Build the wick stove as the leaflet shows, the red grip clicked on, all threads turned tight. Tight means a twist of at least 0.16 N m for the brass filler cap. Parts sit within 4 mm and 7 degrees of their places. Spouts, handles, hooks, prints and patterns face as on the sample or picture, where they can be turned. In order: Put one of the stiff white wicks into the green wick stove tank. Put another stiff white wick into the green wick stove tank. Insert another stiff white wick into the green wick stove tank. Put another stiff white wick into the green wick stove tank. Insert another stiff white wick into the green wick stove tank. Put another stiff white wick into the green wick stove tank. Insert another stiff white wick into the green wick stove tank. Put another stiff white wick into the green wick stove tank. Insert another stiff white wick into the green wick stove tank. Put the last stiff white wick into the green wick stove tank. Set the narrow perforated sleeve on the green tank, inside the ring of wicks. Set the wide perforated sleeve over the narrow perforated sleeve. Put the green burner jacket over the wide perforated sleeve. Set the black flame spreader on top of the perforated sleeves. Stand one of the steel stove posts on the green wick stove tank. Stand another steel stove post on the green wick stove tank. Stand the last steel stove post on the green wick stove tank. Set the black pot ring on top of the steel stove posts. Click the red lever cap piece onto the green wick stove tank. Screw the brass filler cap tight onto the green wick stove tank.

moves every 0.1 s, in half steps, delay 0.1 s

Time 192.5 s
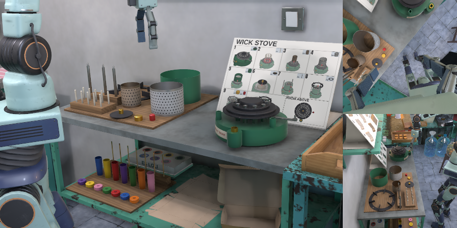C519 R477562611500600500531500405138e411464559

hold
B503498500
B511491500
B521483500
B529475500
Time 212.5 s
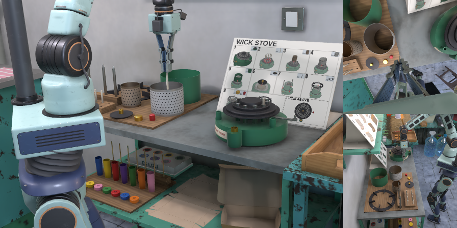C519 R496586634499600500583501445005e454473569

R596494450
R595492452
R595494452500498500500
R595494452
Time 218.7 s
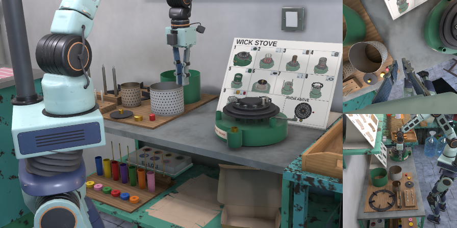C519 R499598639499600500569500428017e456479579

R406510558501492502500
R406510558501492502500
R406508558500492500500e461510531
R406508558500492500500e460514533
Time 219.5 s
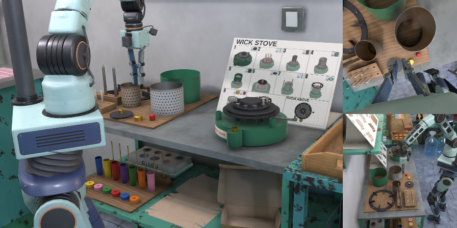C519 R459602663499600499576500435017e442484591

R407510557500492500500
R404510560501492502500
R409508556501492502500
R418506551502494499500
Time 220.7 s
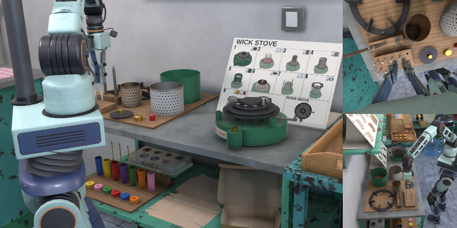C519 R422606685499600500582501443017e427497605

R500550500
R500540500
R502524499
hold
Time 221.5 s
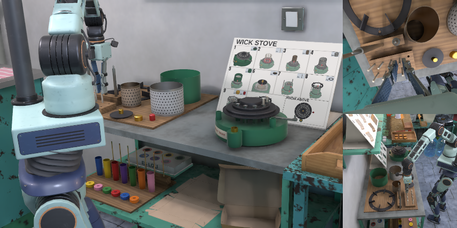C519 R422616685499600500582501443015e427501608

hold
hold
hold
R500496500
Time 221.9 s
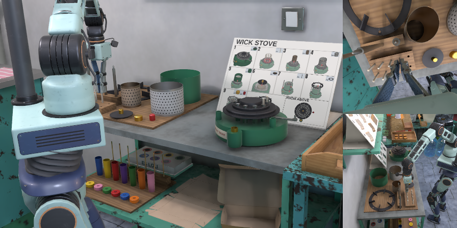C519 R422616685499600500582501443006e427501608

R500470500
R500438500
R502410499
R509400495
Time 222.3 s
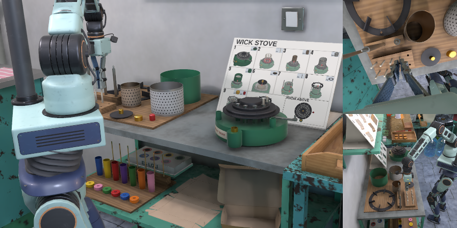C519 R422609685499600500582501443006e427498606

R532410482
R557426469
R579456454
R591482450
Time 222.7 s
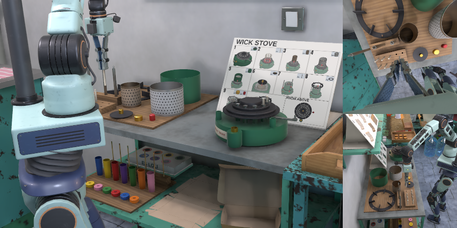C519 R429590681500600501583501444006e430488597

R596494447
R598496446
R598496443
R597496445
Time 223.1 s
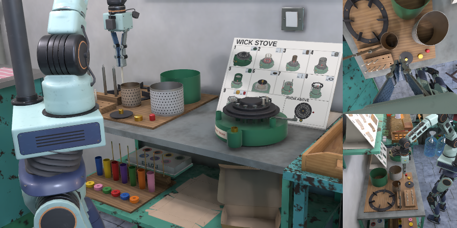C519 R449587670499600501583501444006e438482589

R595494446500502500500
R596494447
R597496445
R597496445497500500500
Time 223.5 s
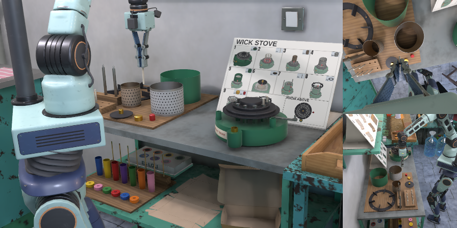C519 R470586659499600501582501443006e445478582

R595496446
R595494449499502498500
R596494447
R596494447e527502489
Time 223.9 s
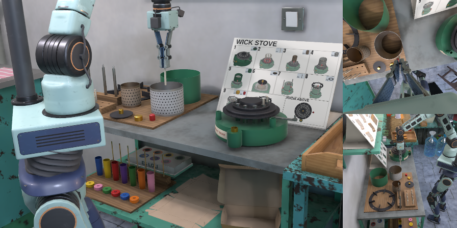C519 R494584646499600500582501442006e454477576

R596496447
R592496448
R595496446
R595494446
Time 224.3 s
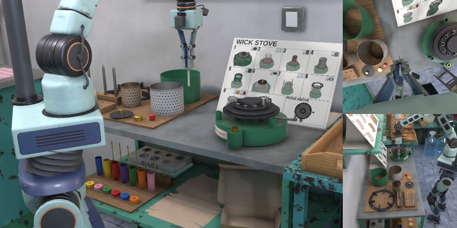C519 R515583634499600500582501442006e462479574

R595494449
R594496447
R595496449
R596496447
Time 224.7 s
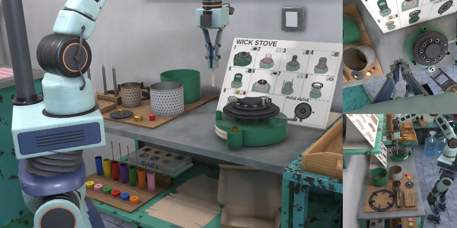C519 R536582623499600500582501442006e472483572

R596494447
R596494447500502497500
R589496451
R582496454
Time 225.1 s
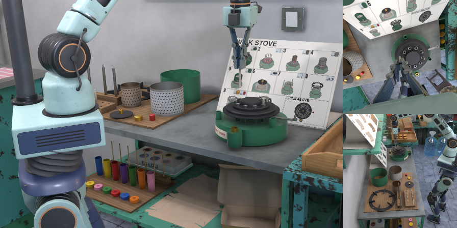C519 R555581613499600500581501442006e481488570

R568496463
R550498472500500500500
R527498486
hold
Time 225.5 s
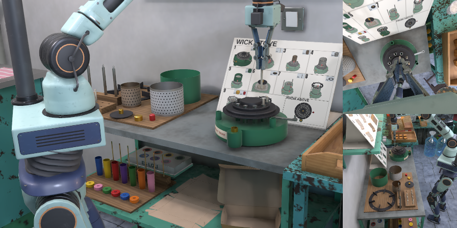C519 R570581604499600501581501441006e491497568

hold
hold
R498520501
R498538501
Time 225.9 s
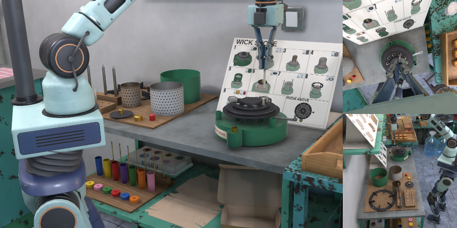C519 R570580604500600501581501441006e491497568

R498540501499496498500
R500532500499492498500
R500522500500482500500
R500516500501472502500
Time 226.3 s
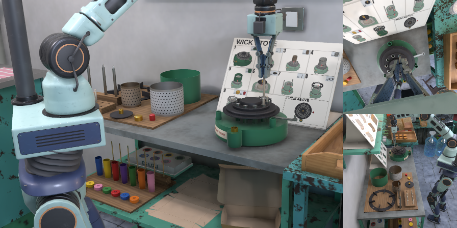C519 R570588604500600500583500444006e492498568

R500512500500464500500
R500510500500464500500
R500512500500466500500
R500520500500468500500
